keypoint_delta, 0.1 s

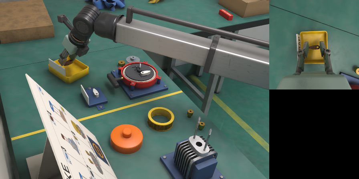R -206 585 907, -39 85 36, 67 0 74, 36. Base. Camera 643, 4 62 79, 100 -6 0

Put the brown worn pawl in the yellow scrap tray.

R500522500524501527476501474 B500500500
